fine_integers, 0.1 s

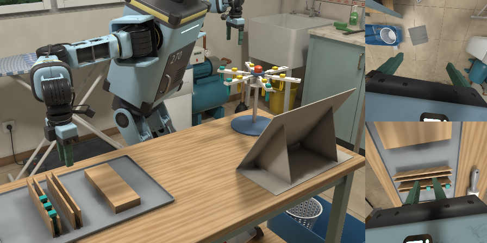R 110 -776 175, 0 0 -100, 90 -43 0, 32. L 162 539 238, 0 0 -100, -77 64 0, 110. Base. Camera 856 -1549 770, -39 82 -42, 90 43 0
11002,-77567,17465,26570,16742,56,3190,16203,53910,23766,13277,-28470,3,11000,0,0,0

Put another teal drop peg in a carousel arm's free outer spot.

8141,-82442,15065,26931,16001,-6,3190,16207,53908,23849,13289,-28483,-5,11000,2,-10,1
